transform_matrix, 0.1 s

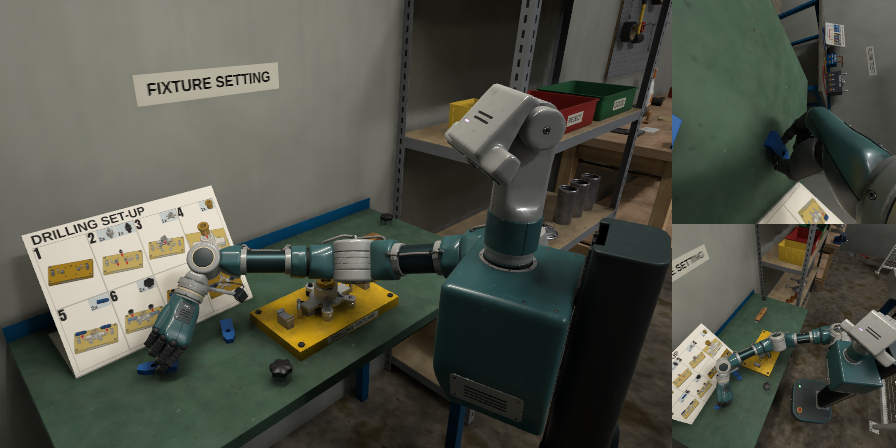R 649 195 15, 41 40 -82, -69 73 1, 10, tips 15 29 124, 15 65 125, 7 44 70, -10 40 62, -21 40 56. Base. Camera -58 656 678, 48 -77 -42, -85 -53 0
matrix: -0.599 -0.685 0.415 0.649 -0.553 0.728 0.404 0.195 -0.579 0.013 -0.815 0.015; gripper: 0.010; thumb: 0.015 0.029 0.124; index: 0.015 0.065 0.125; middle: 0.007 0.044 0.070; ring: -0.010 0.040 0.062; little: -0.021 0.040 0.056
base: 0.000 0.000 0.000

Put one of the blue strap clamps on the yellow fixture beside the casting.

matrix: -0.599 -0.685 0.415 0.649 -0.553 0.728 0.404 0.195 -0.579 0.013 -0.815 0.020; gripper: 0.000; thumb: 0.016 0.046 0.119; index: 0.017 0.048 0.120; middle: 0.007 0.044 0.067; ring: -0.010 0.040 0.059; little: -0.021 0.040 0.054
